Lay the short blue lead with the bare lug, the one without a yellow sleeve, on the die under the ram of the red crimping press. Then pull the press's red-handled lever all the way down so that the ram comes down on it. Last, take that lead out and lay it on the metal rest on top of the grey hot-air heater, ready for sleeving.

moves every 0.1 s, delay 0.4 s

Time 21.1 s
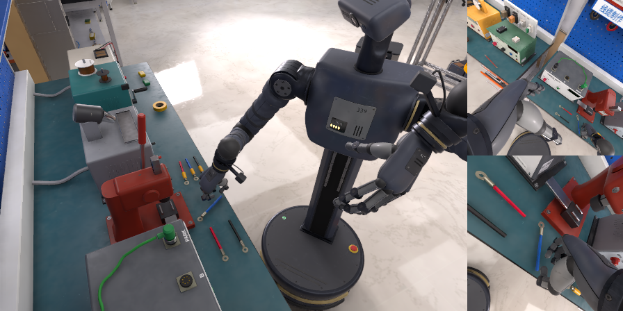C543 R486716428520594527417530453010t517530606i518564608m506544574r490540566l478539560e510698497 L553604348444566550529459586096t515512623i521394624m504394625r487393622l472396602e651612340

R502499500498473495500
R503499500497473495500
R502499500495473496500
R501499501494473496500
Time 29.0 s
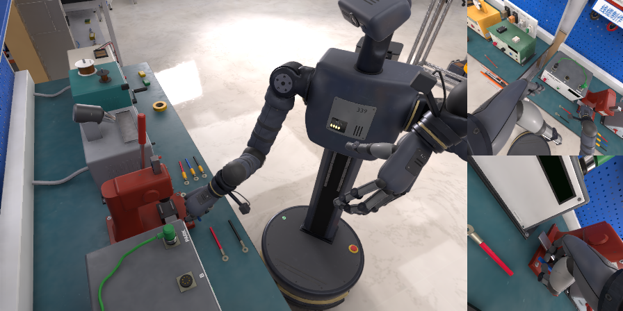C543 R469707397477594526416494446000t518535606i519554607m507545563r490543557l478542551e520704465 L553604347444566550529459586096t515512623i521394624m504394625r487393622l472396602e651612340

hold
R500500500
R499500499
R494500497
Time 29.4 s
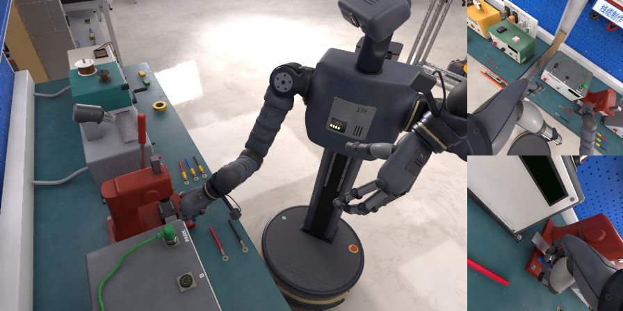C543 R466706396482594527410495457000t517535606i519555608m507545564r490542557l478542552e517702460 L553604347444566550529459586096t515512623i521394624m504394625r487393622l472396602e651612340

R487500495
R478501492500501500500
R472501489
R474502489
R479504491t500505498i501495497
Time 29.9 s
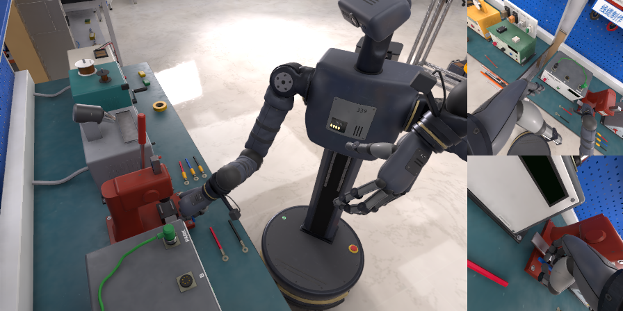C543 R465706396482594527410495457000t517535606i519555608m507545564r490542557l478542552e516702459 L553604348444566550529459586096t515512623i521394624m504394625r487393622l472396602e651612340

R487506495t500506497i501494496m500500499r500501499
R495509498t500504499i500496498l501500499
R499510500l501500500
R501509500m500500501
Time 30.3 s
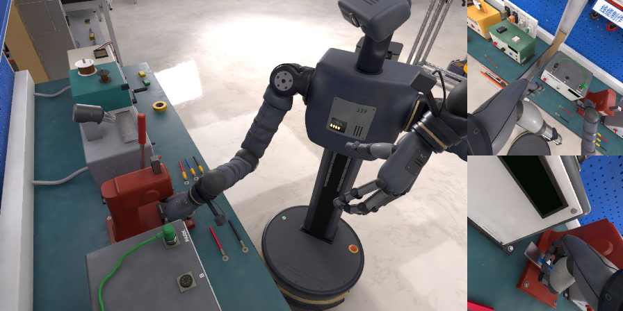C543 R455706392482594528409495458000t517535606i519555608m507545564r490542557l478542552e512699455 L553604347444566550529459586096t515512623i521394624m504394625r487393622l472396602e651612340

R501505500
hold
hold
Rt501503499i501497498
